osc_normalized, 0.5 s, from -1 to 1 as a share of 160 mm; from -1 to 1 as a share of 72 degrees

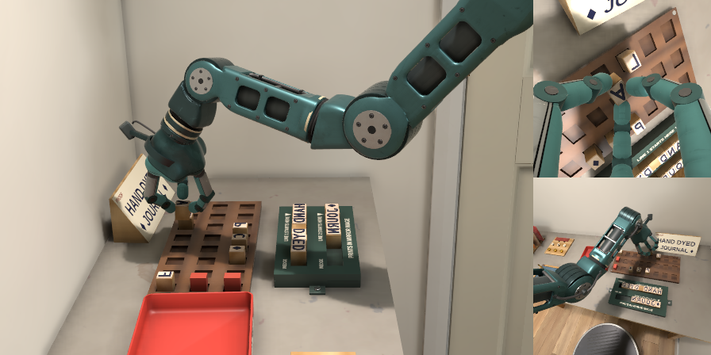R 444 -438 83, -14 -43 -89, -97 -12 21, 20, tips 0 -20 152, 12 7 150, -19 11 152. Camera 713 736 601, -31 -87 -37, -94 35 -3

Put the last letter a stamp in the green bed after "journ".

[-0.009, 0.006, -0.003, -0.028, -0.025, 0.032, 0.92, 0.000, 0.000, 0.000, 0.000, 0.000, 0.000, 0.000, 0.000, 0.000]
